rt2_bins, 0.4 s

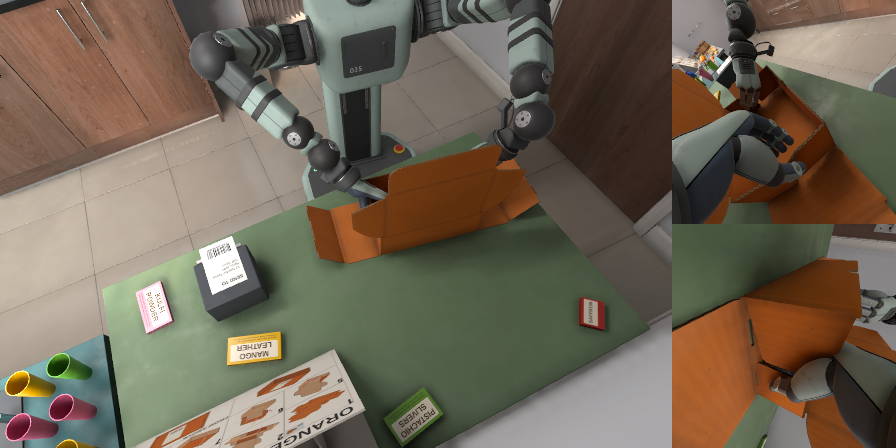R 585 -115 31, 75 -10 -66, 8 100 -5, 0, tips 9 32 104, 18 42 105, 2 41 104, -10 41 103. L 536 102 74, -15 8 -98, -1 100 8, 24, tips 12 -21 105, 18 -58 105, 3 -58 105, -10 -58 102. Base. Camera 1023 -252 821, -51 5 -86, 24 97 -9

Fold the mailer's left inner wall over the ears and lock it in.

0 130 128 130 128 114 128 255 128 128 128 128 128 128 128 128 128 128 128 128 133 144 155 103 90 132 176 128 128 128 128 128 128 128 128 128 128 128 128 128 128 128
